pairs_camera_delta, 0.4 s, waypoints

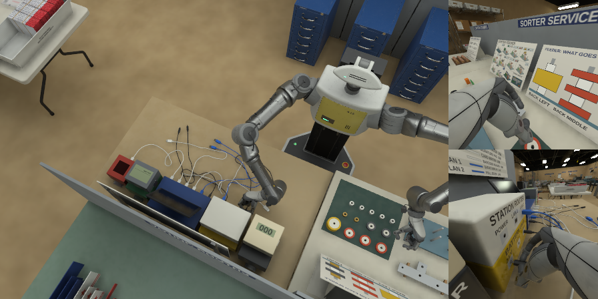R 111 325 1835, -25 83 50, -88 -42 24, 0, tips 18 39 122, 21 60 123, 7 48 67, -11 46 60. L 781 411 1550, -41 63 66, -54 -75 38, 12, tips 16 -31 122, 18 -71 123, 7 -47 80, -11 -43 71. Base. Camera 1838, -5 -43 -90

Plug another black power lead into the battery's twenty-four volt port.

R: position x=+0 y=+3 z=-1 rotation rx=-0.1 ry=+0.0 rz=-0.1 thumb thumb_x=+4 thumb_y=+28 thumb_z=-14 index index_x=+4 index_y=-26 index_z=-18 middle middle_x=+0 middle_y=+0 middle_z=+0 ring ring_x=+0 ring_y=+0 ring_z=+0 | L: position x=+0 y=+0 z=+0 grip=-1 thumb thumb_x=+0 thumb_y=+0 thumb_z=+0 index index_x=+0 index_y=+0 index_z=+0 middle middle_x=+0 middle_y=+0 middle_z=+0 ring ring_x=-1 ring_y=+0 ring_z=+0 | base forward=+0 left=+0 turn_left=+0.0
